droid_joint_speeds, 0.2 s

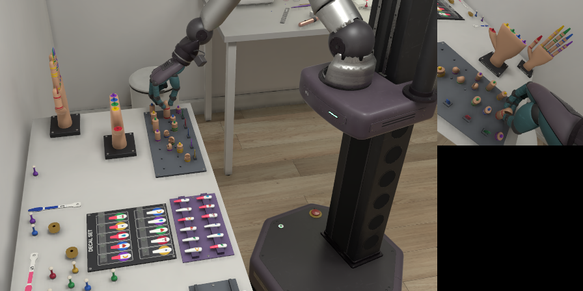R joints 78 50 39 107 -40 5 -9, 457 -309 819, -1 -1 -100, 99 -15 -1, 8, tips 14 34 124, 24 56 125, 6 57 125, -11 43 56, -22 42 51. Torso joints 653. Base. Camera 923 955 1629, -37 -72 -58, -89 45 1

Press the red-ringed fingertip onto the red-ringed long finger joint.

[0.00, 0.00, 0.00, 0.00, 0.00, 0.00, 0.00, 0.88, -0.004, -0.058, 0.011, 0.005, 0.038, 0.007, -0.001, 0.036, 0.010, 0.000, 0.000, 0.000, 0.000, 0.000, 0.000, 0.000, 0.000, 0.000, 0.00]
